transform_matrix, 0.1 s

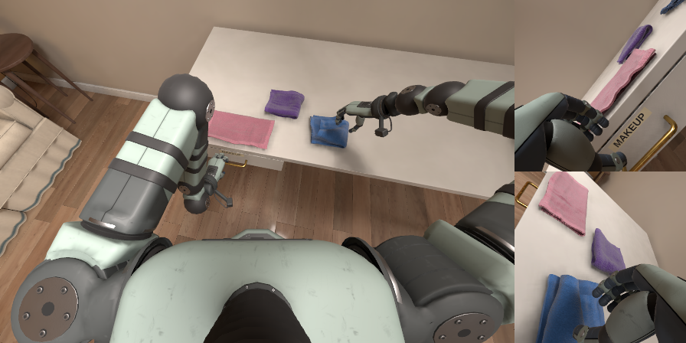R 518 -308 924, 0 1 -100, 70 71 1, 37, tips 13 15 104, 18 64 105, 3 64 105, -10 64 102. L 410 121 821, 46 -9 -88, -86 19 -47, 34, tips 13 -16 104, 17 -63 105, 3 -63 106, -11 -63 103. Base. Head 0 66. Camera 113 -3 1446, 41 0 -91, 0 -100 0
right matrix: -0.710 0.704 0.001 0.518 0.704 0.710 0.009 -0.308 0.006 0.007 -1.000 0.924; gripper: 0.037; thumb: 0.013 0.015 0.104; index: 0.018 0.064 0.105; middle: 0.003 0.064 0.105; ring: -0.010 0.064 0.102
left matrix: -0.215 -0.863 0.457 0.410 -0.977 0.194 -0.093 0.121 -0.008 -0.467 -0.884 0.821; gripper: 0.034; thumb: 0.013 -0.016 0.104; index: 0.017 -0.063 0.105; middle: 0.003 -0.063 0.106; ring: -0.011 -0.063 0.103
base: 0.000 0.000 0.000
head: -0.001 1.150

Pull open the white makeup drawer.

right matrix: -0.710 0.704 0.001 0.518 0.704 0.710 0.009 -0.307 0.005 0.007 -1.000 0.924
left matrix: -0.206 -0.821 0.532 0.412 -0.979 0.178 -0.104 0.123 -0.009 -0.542 -0.840 0.792; index: 0.017 -0.062 0.106; middle: 0.003 -0.062 0.105
